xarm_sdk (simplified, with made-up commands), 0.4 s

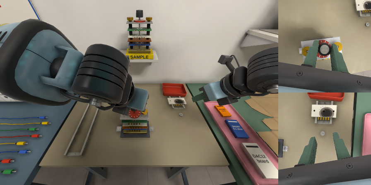R 493 -242 158, 48 12 -87, 27 -96 1, 35. L 444 18 176, 47 -18 -87, -34 -94 1, 26. Base. Head 0 43. Camera 217 0 443, 73 0 -68, 0 -100 0
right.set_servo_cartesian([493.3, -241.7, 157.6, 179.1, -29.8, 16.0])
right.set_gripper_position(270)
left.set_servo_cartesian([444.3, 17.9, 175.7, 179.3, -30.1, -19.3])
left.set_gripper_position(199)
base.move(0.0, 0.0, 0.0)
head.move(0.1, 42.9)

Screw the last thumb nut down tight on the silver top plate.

left.set_servo_cartesian([443.8, 17.9, 162.3, 179.3, -30.1, -19.3])
left.set_gripper_position(0)
head.move(0.1, 42.8)
